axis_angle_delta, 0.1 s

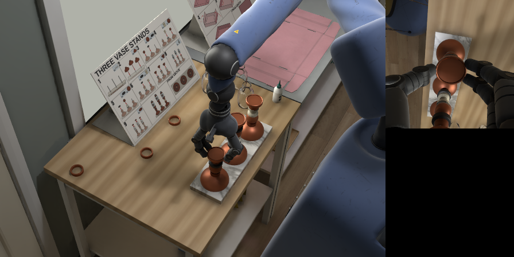R 533 -74 162, -1 0 -100, 92 39 -1, 47, tips 0 -35 177, 15 35 178, -15 35 178. Base. Camera -178 660 1399, 50 -45 -74, -66 -75 1

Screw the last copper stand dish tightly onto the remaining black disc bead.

position: 0.0 0.0 0.0; rotation: 0.06 0.08 -1.00 0.8; gripper: 3.3; thumb: 0.0 0.1 0.0; index: 0.0 -0.1 0.0; middle: 0.0 -0.1 0.0
base: 0.0 0.0 0.0
